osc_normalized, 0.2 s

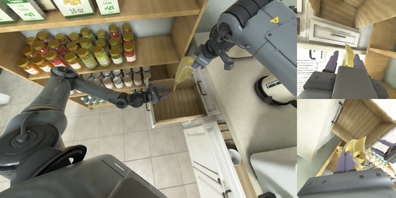R 623 3 1025, 25 13 -96, -97 10 -24, 5. L 506 78 855, 81 -53 -27, 55 84 -1, 50. Base. Head 31 69. Camera 207 29 1430, 31 19 -93, 52 -85 0

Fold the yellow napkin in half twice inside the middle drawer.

[0.000, 0.000, 0.000, 0.000, 0.000, 0.000, 0.85, 0.076, -0.131, -0.075, 0.019, 0.026, 0.081, -0.06, 0.000, 0.000, 0.000, 0.000, 0.000]
